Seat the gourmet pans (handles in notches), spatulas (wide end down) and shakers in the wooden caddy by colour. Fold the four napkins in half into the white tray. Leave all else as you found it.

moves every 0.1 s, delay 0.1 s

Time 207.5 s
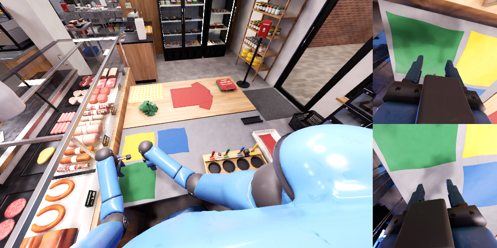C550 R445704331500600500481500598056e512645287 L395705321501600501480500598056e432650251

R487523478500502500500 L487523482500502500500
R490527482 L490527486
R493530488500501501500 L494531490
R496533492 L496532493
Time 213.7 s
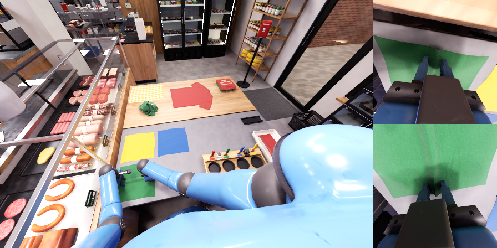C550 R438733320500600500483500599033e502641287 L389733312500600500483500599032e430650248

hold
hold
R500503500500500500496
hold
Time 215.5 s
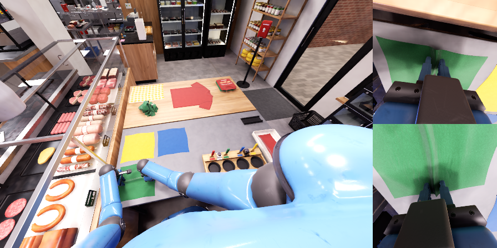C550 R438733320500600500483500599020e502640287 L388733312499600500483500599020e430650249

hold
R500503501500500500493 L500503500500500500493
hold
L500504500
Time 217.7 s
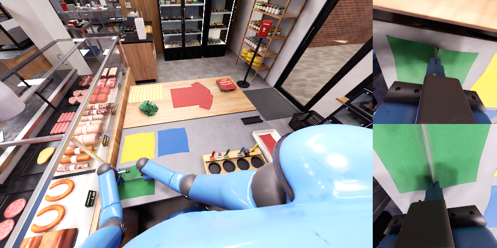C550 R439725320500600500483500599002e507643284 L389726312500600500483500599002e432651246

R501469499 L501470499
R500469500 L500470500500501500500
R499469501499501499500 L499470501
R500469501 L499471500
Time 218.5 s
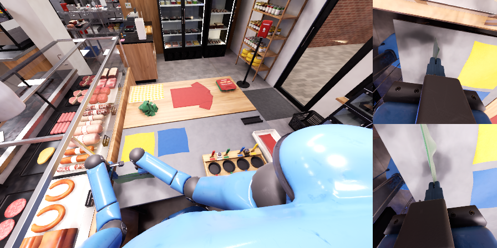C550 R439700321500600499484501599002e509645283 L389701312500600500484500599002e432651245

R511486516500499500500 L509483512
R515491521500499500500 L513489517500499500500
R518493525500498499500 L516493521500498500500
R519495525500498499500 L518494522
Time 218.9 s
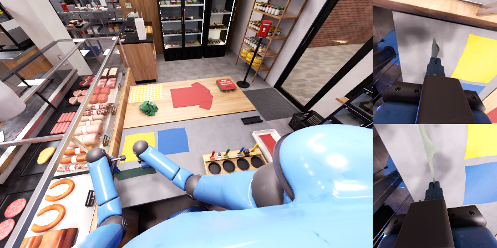C550 R445694330500600499481501598002e512645287 L395694319500600500482500598002e432650250

R519495525500498499500 L518495522500498500500
R519495525 L518495523500498500500
R518495526501498500500 L518495523500498500500
R519496526 L519495523500498500500
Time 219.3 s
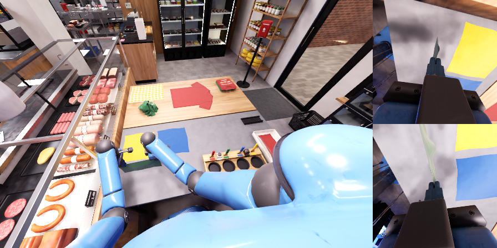C550 R452692339500600499479501598002e513645290 L402692328501600500480501598002e432648255

R519495526500498499500 L519495523500498500500
R518495525500498499500 L518495523500498500500
R518495525500498500500 L518495523500498500500
R518495525501498500500 L519495523500498500500
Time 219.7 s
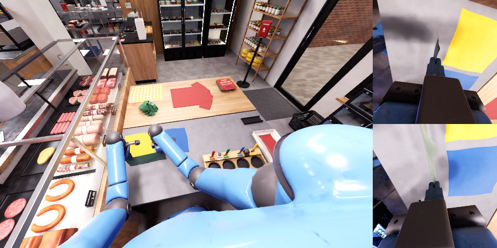C550 R459690350500600499476501597002e515644294 L410690338501600499477501597002e433645262

R518494525 L519495523500498500500
R518495525500498500500 L519496522500498500500
R518495525500498500500 L519496522501498500500
R516495523 L517495520501498500500
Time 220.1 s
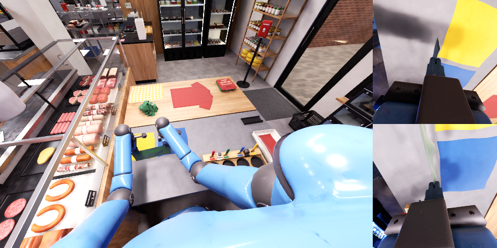C550 R467688362500600499473501596002e517642300 L419687348501600499474501596002e435641271

R514496519501499499500 L514495517500498500500
R510497514500498499500 L511497512
R506497508 L506498508
R503498503 L503499504
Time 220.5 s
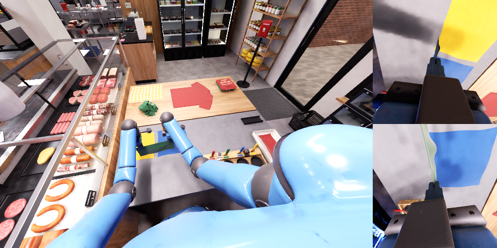C550 R473686369501600499471501596002e517640304 L424686355501600499472501596002e437638277

hold
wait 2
R500500500
hold
hold
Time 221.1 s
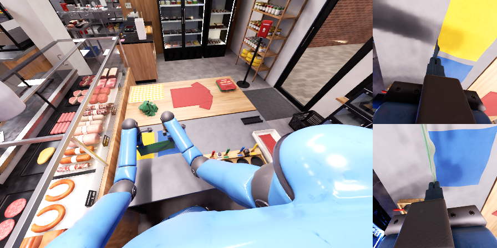C550 R473686370501600499471501596002e517640305 L425686356501600499472501596002e437637278

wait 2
B501497498
B502491495
B503483491
R503500501500500501500 B504476487
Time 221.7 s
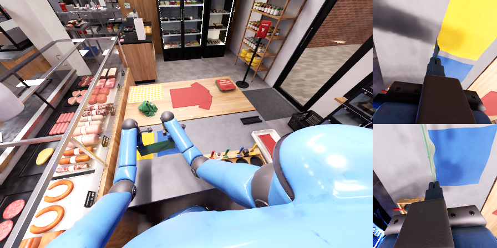C550 R474686370501600500471501596002e519640306 L425686356501600500472501596002e438637278

R504501502 B505469484
R504501502 B506463481
B507458477
B508453474
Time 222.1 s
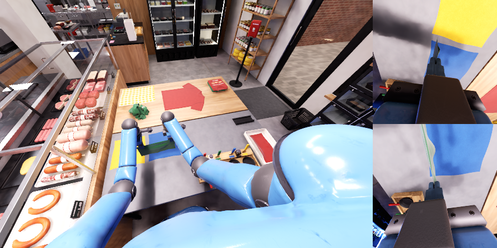C550 R473686370500600500471501596002e521640306 L425686356501600499472501596002e440637280

B509449472
B509444470
B510440467
L502499500 B510436465
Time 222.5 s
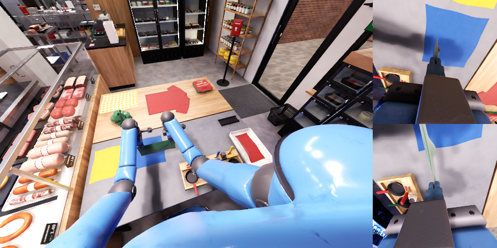C550 R473686370500600500471501596002e519640305 L425686356501600499472501596002e438637278

B510433464
B511431463
B511430462
B511430461
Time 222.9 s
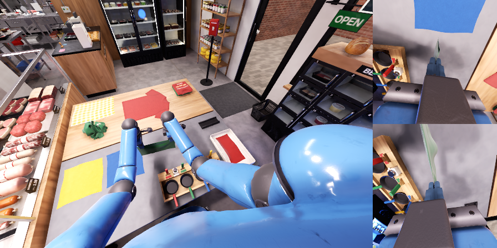C550 R473686370500600499471501596002e518640305 L425686355501600499472501596002e437637277

B511430461
B511430462
B511431463
B510433464
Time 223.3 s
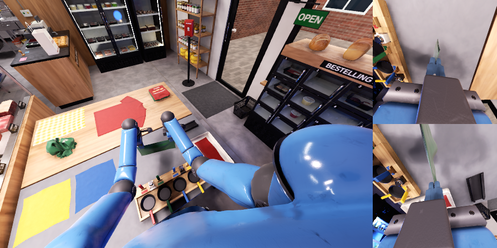C550 R473686370500600499471501596002e518640305 L425686355501600499472501596002e437637277

B510436465
B510439466
B510443468
B509448471
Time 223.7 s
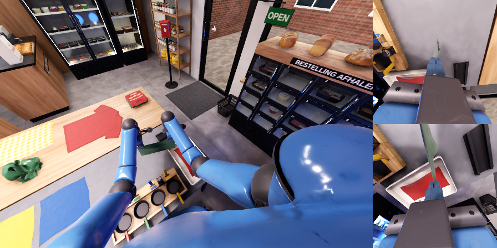C550 R473686370500600499471501596002e517640305 L424686355500600499472501596002e436637277

B508453474
B507458477
B506463480
B505469484
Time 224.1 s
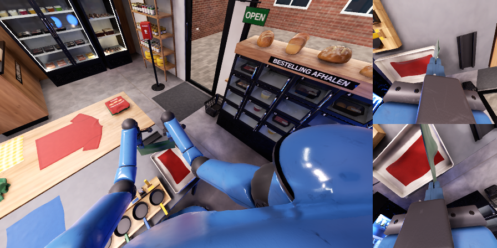C550 R473686370500600499471501596002e517640304 L424686355500600499472501596002e436637277

B504476487
B503483490
B502489494
hold
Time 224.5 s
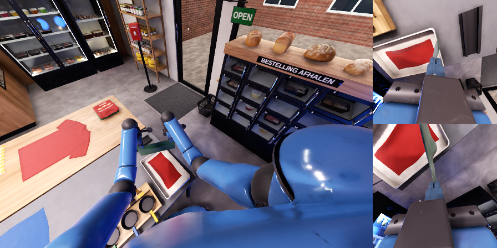C550 R472686370500600499471501596002e516640305 L424686355500600499472501596002e436637277

hold
hold
hold
hold
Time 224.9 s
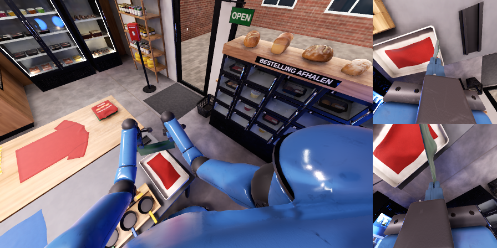C550 R473686370500600499471501596002e518640305 L425686356501600499472501596002e437637278

hold
hold
hold
hold
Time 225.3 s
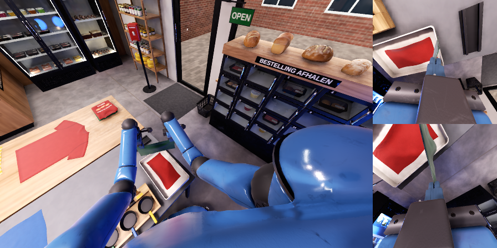C550 R473686370500600499471501596002e517640305 L425686355501600499472501596002e437637277

hold
hold
hold
hold
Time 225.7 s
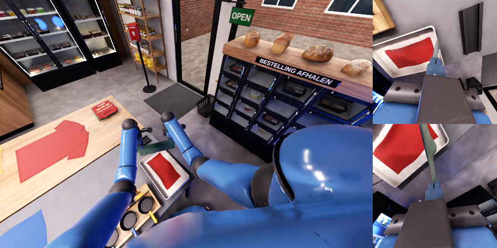C550 R473686370500600500471501596002e518640305 L425686356501600499472501596002e437637278

R503500496500503500500 L502500501500503500500
R505501491500506500500 L503501501500506500500
R508502485500509500500 L505502502500509501500
R510502481500512500500 L507502502501512501500
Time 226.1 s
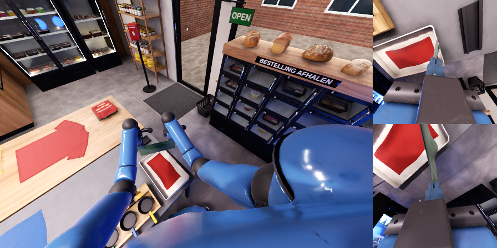C550 R474686368500600500476501597002e519641303 L425686356501600499476501597002e437637278

R511502479500514500500 L508502503501514500500
R511502479500514500500 L509502503500514500500
R510503479500514500500 L509502504500514500500
R509503479500514500500 L509503503500514500500
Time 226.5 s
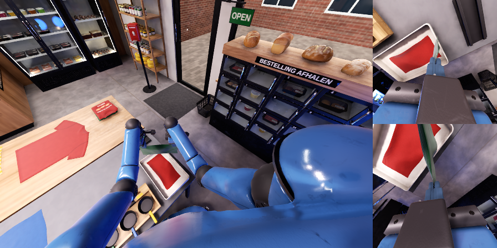C550 R479687359500600500498500600002e525647294 L429687358500600500498500600002e439636279

R508503479500514500500 L510503503500514500500
R508503479500514500500 L511502503500514500500
R507503479500514500500 L512502503500514500500
R506502480499514500500 L513502503500514500500
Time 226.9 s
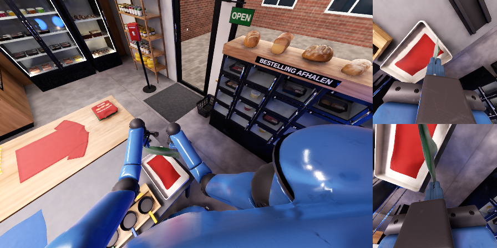C550 R483689350500600500517500599002e529650288 L433689359500600500517500599002e441636279

R506502480499514500500 L513502503500514500500
R506503480500514500500 L513503503500514500500
R505503480500513500500 L514503502500513500500
R504503480500513500500 L515502502501513500500
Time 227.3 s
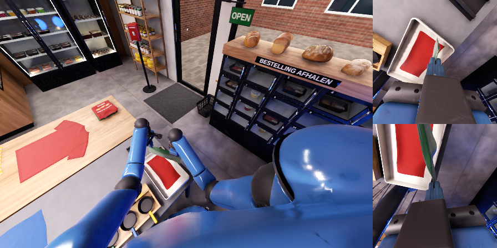C550 R485690342500600500538500593002e533652281 L439690360500600500538501593002e443635281

R503503481500514500500 L515502502501514500500
R503503481500514500500 L515503501500514500500
R503502482500514500500 L516503501500514500500
R502504483499513500500 L517504501500513500500
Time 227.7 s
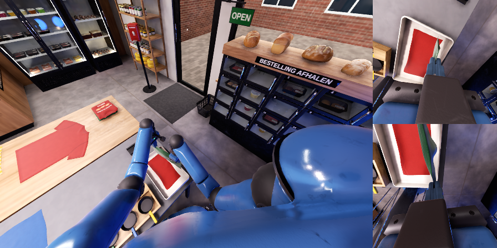C550 R487691333500600501556500583002e537654274 L445691361500600500556500583002e446635281

R503507486499512500500 L516506502500512500500
R504511490500510500500 L514510503500510499500
R505515496500506500500 L511515504500506499500
R505517502 L509517505
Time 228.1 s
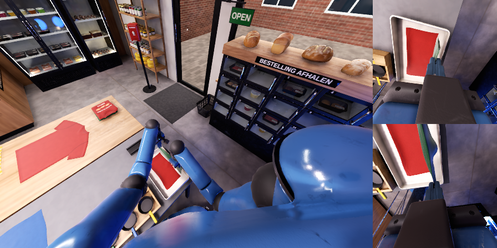C550 R488694327500600500570500571002e541654270 L452694362500600500570500571002e448634282

R505515503 L506514504
R503510502 L503510503
R501504501
hold
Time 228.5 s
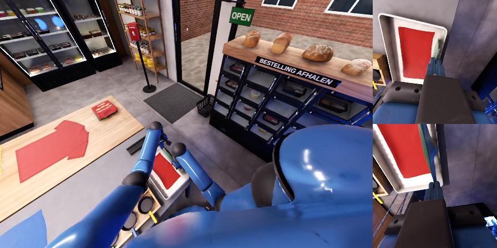C550 R490701328500600500571500570002e542655268 L455701364500600500571500570002e450632284

hold
hold
L500500500
hold
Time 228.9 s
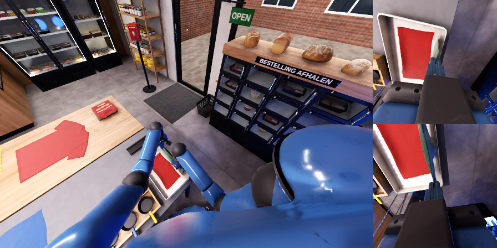C550 R490701328500600500571500570002e542655269 L455701364500600500571500570002e450632285

hold
R500500500500501500500
hold
hold
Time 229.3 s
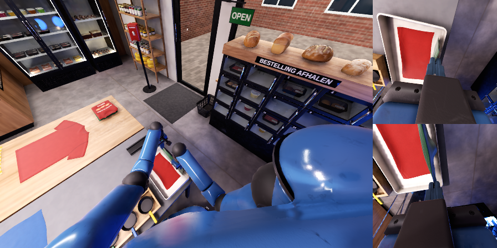C550 R490701328500600500572500570002e542655268 L455701364500600500571500570002e450632285

hold
hold
R499502499 L499502499
R498505497501500499500 L497505498501501499500
R497509496502500498500 L496509497502501498500
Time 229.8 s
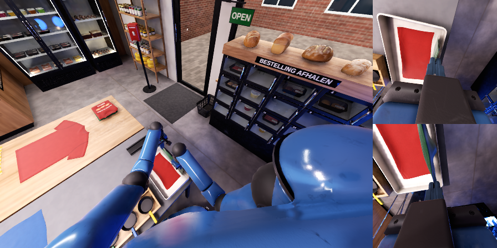C550 R490701328500600500572500570002e542655269 L455701364500600500571500570002e449632285

R495511495503500497500 L495511496503500498500
R494511494504500496500 L493511495504500497500
R493510494504500496500 L493510494504500496500
R493509493504500496500 L493510493504500496500
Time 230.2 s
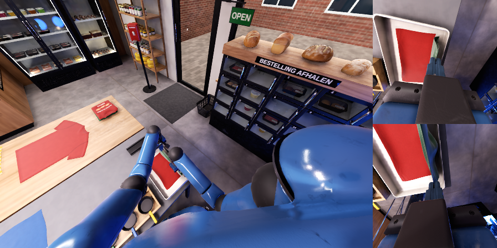C550 R488706326505600504572494570002e542655268 L453706362504600504572494569002e448635281

R493509493504501496500 L492509493504500497500
R493509493503501497500 L492509493504500496500
R492509493503500497500 L492509493504500496500
R493509493504500496500 L493509493504500496500
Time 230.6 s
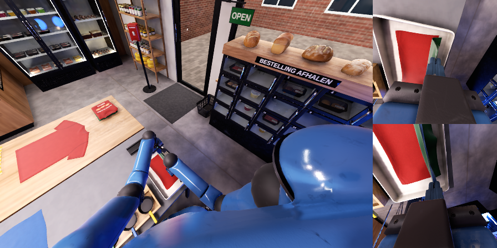C550 R484711323511599510571485568002e541654268 L449710359511599511571485569002e444641272

R493509492504500496500 L493509493504500496500
R493509492504500496500 L493510493504500496500
R493509493503500496500 L492509493504500496500
R492509492503500496500 L492509493504500496500
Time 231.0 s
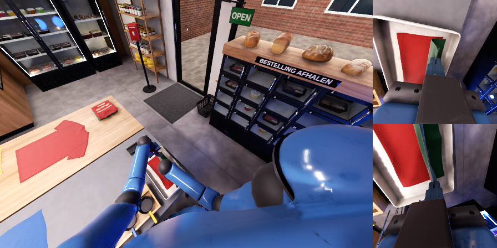C550 R481714320516597516570477567002e540654268 L446714356516597516570478568002e443644268

R492509492504500496500 L492509493504500496500
R493509493504500497500 L492509493503500497500
R493508493503500497500 L492508493503500497500
R493508492503500496500 L493508492504500496500
